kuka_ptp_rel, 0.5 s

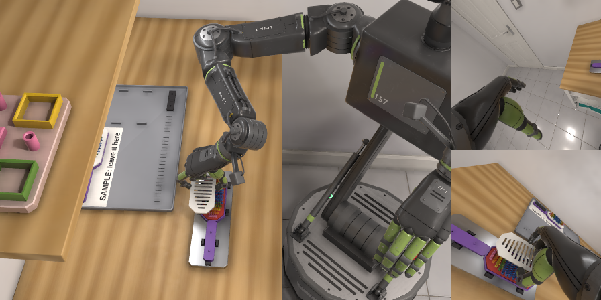R joints 78 47 -84 111 46 -104 109, 496 -250 55, 0 0 -100, 66 -75 0, 37, tips 14 11 115, 15 81 114, 6 45 62, -10 43 56, -22 42 51. L joints 118 48 -76 105 86 -98 56, 463 201 351, 0 0 -100, -100 0 0, 96, tips 15 12 123, 21 -106 124, 4 -106 125, -13 -107 122, -28 -104 102. Torso joints 339. Base. Camera 938 278 1087, -43 -44 -79, -70 71 -1

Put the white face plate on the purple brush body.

R: PTP_REL {A1 -0.38, A2 -1.08, A3 0.11, A4 1.38, A5 0.04, A6 -1.66, A7 1.83}
R: GRIP(21.8)
